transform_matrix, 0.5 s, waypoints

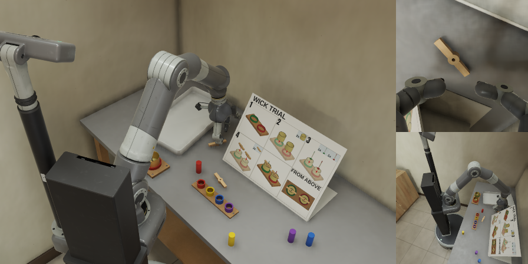R 602 -168 50, 0 -16 -99, 100 -2 0, 39, tips 0 -34 158, 30 125 157, 0 28 159, -30 119 162. Base. Camera -742 -513 1339, 70 24 -68, 33 -94 1
matrix: 0.019 1.000 -0.005 0.602 0.988 -0.019 -0.156 -0.168 -0.156 -0.002 -0.988 0.050; gripper: 0.039; thumb: 0.000 -0.034 0.158; index: 0.030 0.125 0.157; middle: 0.000 0.028 0.159; ring: -0.030 0.119 0.162
base: 0.000 0.000 0.000

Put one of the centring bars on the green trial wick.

matrix: 0.016 1.000 -0.004 0.603 0.988 -0.016 -0.154 -0.168 -0.154 -0.002 -0.988 0.005; gripper: 0.035; thumb: 0.000 -0.030 0.157; index: 0.030 0.123 0.158; middle: 0.000 0.028 0.160; ring: -0.030 0.124 0.158
